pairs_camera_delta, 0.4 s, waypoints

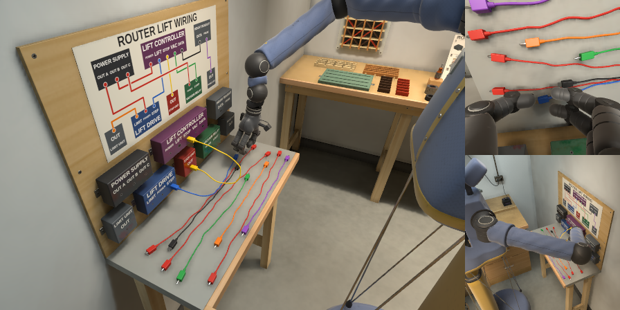R 55 -27 1250, -14 78 61, -59 43 -69, 23, tips 0 -24 159, 15 23 160, -15 22 160. Base. Camera 768, 0 -81 -58

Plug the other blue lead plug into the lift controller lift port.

position x=-22 y=+6 z=+10 rotation rx=-0.3 ry=+18.4 rz=+16.5 grip=+1 thumb thumb_x=+0 thumb_y=+0 thumb_z=+0 index index_x=+0 index_y=+0 index_z=+0 middle middle_x=+0 middle_y=+0 middle_z=+0 | base forward=+0 left=+0 turn_left=+0.0
